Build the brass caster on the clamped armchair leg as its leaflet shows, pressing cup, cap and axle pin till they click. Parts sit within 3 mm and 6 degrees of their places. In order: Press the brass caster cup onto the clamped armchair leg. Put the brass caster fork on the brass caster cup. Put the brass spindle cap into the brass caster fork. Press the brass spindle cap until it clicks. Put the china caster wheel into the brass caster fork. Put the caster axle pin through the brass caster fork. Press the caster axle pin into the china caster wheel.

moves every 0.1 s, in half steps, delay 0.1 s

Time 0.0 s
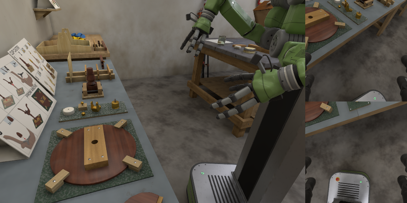C529 R546543462459590486493512599126t518426647i518574647m482574647r482426647e637526464 L557557368439558553552479583126t518574647i518426647m482426647r482574647e620524406

hold
Rt500506500i500494500m500494500r500506500 L497500490
Rt500512500i500489500m500489500r500511500 L491500475
Rt500511500i500489500m500489500r500511500e494506501 L483500452
R500498498t500509499i500489499m500489499r500511499 L476500430
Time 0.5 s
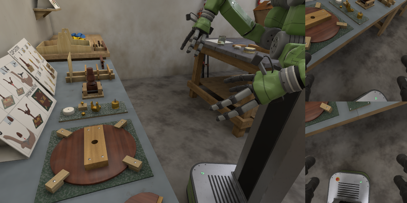C529 R546543463459590486493512599111t518437647i518564647m482564647r482436647e637527464 L555557362439558554552479583126t518574647i518426647m482426647r482574647e618526400

Rt500506500i500489500m500489500r500511500 L473500416500498500500
Rt500505500i500489500m500489500r500511500e494504501 L476500408500496500500
R498500500t500506500i500488500m500488500r500512500 L484498405498492500500
R498498500t500507500i500489500m500489500r500511500 L492498404498486500500
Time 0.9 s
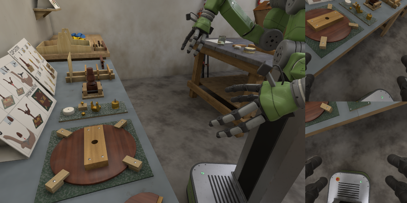C529 R546543462459590486493512599093t518443647i518552647m482552647r482448647e637527464 L550557345438558553551478583126t518574647i518426647m482426647r482574647e613529386

Rt500508500i500489500m500489500r500511500 L502498405498482500500
Rt500508500i500488500m500488500r500512500 L512498406498480500500
R500498500t500508500i500488500m500488500r500512500 L524500407498478498500e486506447
Rt500509500i500488500m500488500r500512500 L535500410500476498500e493506452
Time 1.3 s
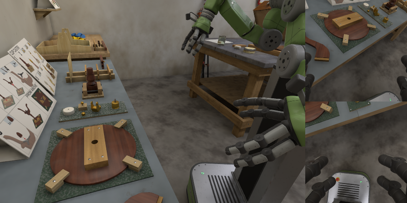C529 R545543462459590486493512599067t518454647i518537647m482537647r482463647e636528464 L551557321431558543538478590126t518574647i518426647m482426647r482574647e607531369

Rt500509500i500488500m500488500r500512500 L545500417500474500500e498504462
R498500502t500511500i500488500m500488500r500512500 L556500422498470500500e503502472
Rt500512500i500489500m500489500r500511500 L563500433498470498500e506502481
R500498502t500512500i500494500m500494500r500506500e498498500 L568500444498470498500e507504487
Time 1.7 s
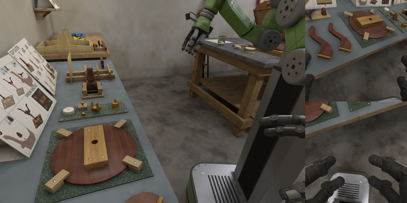C529 R545543462459590486493512599040t518467647i518523647m482523647r482477647e635528464 L562557303423558528519478596126t518574647i518426647m482426647r482574647e607531361

Rt500512500i500496500m500496500r500504500 L562500459498474498500
Rt500505499i500492498m500492498r500508498 L546500475500480500500
Rt500517494i500473489m500473489r500527489 L527498487500488500500
Rt500504500i500501500m500501500r500499500 L512500497
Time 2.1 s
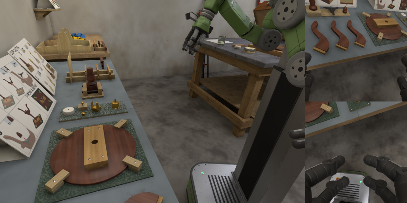C529 R545542462459590486493512599023t518477646i518516646m482516646r482484646e635528465 L572557296420558517505478597126t518574647i518426647m482426647r482574647e608531360

Rt500510497i500491496m500491496r500509496
Rt500495503i500514505m500512504r500488504
hold
hold
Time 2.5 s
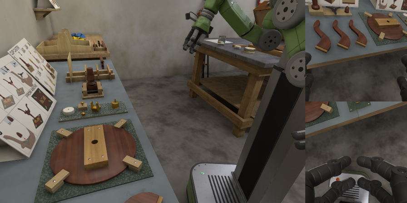C529 R545542462459590486493512599011t518484645i518511644m482512644r482488644e635528465 L573557295420558516504478598126t518574647i518426647m482426647r482574647e609531360

Ri500505501m500505501r500495501
B505498499
B513495497
B523492496
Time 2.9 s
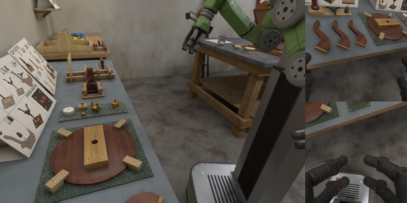C529 R544542463458590487494512599023t518481647i518519646m482519646r482481646e633528466 L571557296420558516504478598126t518574647i518426647m482426647r482574647e606531362

B531489495
B539486493
B545483491
B550481490
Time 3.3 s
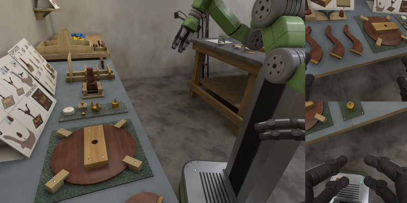C529 R527542472458590487496512599023t518481647i518519646m482519646r482481646e617528472 L551557305421558518506478597126t518574647i518426647m482426647r482574647e588531369

B554479490
B559478489
B561477489
B561477488
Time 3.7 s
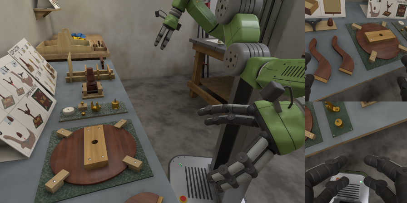C529 R505542486458590489499512599023t518481647i518519646m482519646r482481646e595528483 L523557318421558520509478597126t518574647i518426647m482426647r482574647e562531381

B561477488
B560478489
B557480490
B553481490
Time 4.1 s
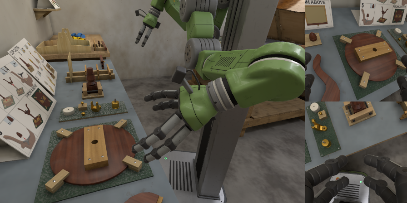C529 R483543499458590490502512599023t518481647i518519646m482519646r482481646e576528492 L496557331422558523512479597126t518574647i518426647m482426647r482574647e541531391

B546483491
B540485492
B533487494
B525490495
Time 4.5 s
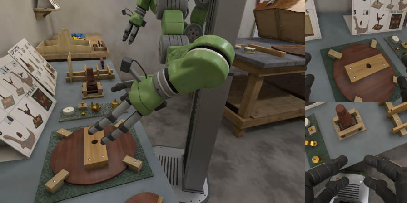C529 R464543512457590491505512599023t518481647i518519646m482519646r482481646e555528504 L472557343423558525515479597126t518574647i518426647m482426647r482574647e516531403

B517494497
B508498499
hold
hold
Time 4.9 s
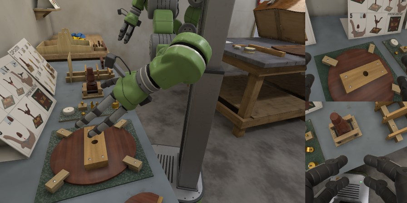C529 R460543515457590491505512599023t518481647i518519646m482519646r482481646e551528506 L467557346423558525516479596126t518574647i518426647m482426647r482574647e511531406

hold
hold
L496498504
hold
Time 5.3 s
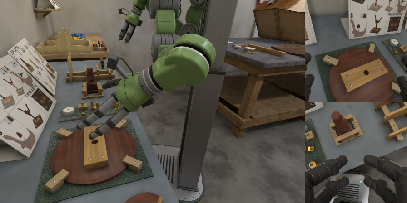C529 R461542514457590491505512599023t518481647i518519646m482519646r482481646e551528506 L468557346423558526516478596126t518574647i518426647m482426647r482574647e512531406

hold
hold
hold
R499516490506498501500
